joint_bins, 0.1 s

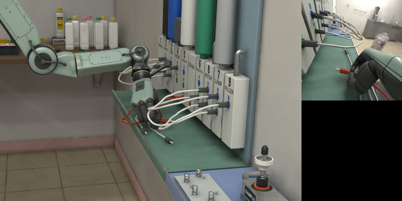R joints 2 24 72 -43 -96 123, 650 -174 20, 33 -20 -92, -52 -85 0, 0, tips 23 44 129, 25 63 131, 8 53 80, -13 49 72. Torso joints 690. Camera 158 -1747 552, 27 93 -26, 96 -28 2

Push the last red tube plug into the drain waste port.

128 128 129 128 127 128 0 128 128 128 128 128 128 128 128 128 128 128 127 128
